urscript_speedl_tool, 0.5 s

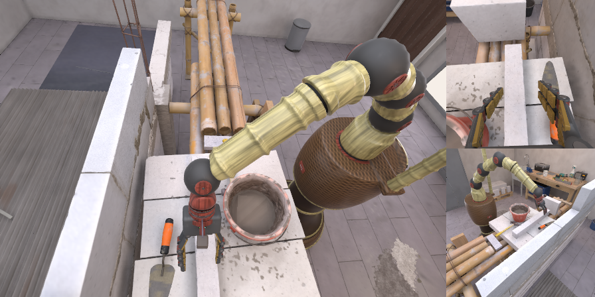R 20 676 92, 5 88 -46, -99 0 -10, 83. Camera 901, 10 82 57, 99 -12 0

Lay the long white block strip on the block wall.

speedl(in_tool([-0.067, -0.031, 0.067, 0.01, 0.00, -0.02]), a=5)
rq_move(94)
